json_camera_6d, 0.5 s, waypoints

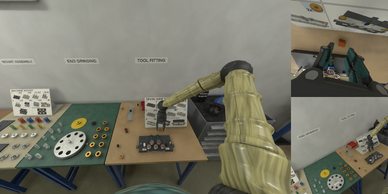R 138 283 896, -3 92 39, 99 9 -13, 42. Base. Head -17 36. Camera 1697, 0 -81 -58
{"arm": {"position": [0.138, 0.283, 0.896], "rotation": [0.154, -0.381, 0.912, 0.988, 0.090, -0.129], "gripper": 0.042}, "base": [0.000, 0.000, 0.000], "head": [-0.299, 0.621]}

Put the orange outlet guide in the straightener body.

{"arm": {"position": [0.139, 0.309, 0.913], "rotation": [0.121, -0.384, 0.915, 0.992, 0.072, -0.102], "gripper": 0.042}, "base": [0.000, 0.000, 0.000], "head": [-0.296, 0.621]}
